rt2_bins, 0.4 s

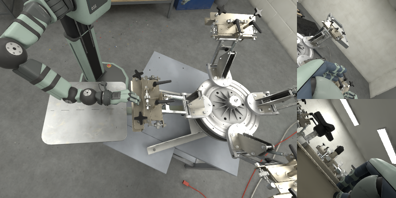R 567 -305 117, 68 41 -60, 52 31 80, 3, tips 12 27 104, 17 41 105, 3 43 104, -10 41 102. L 497 56 403, -25 -97 6, -92 25 29, 81, tips 13 10 103, 18 -89 104, 3 -89 105, -11 -90 102. Camera 686 -549 723, -12 41 -90, 85 51 12

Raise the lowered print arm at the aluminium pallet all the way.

0 161 151 189 126 132 128 255 128 128 129 128 128 128 128 128 128 128 128 128 128 129 128 128 128 128 0 128 128 128 128 128 128 128 128 128 128 128 128
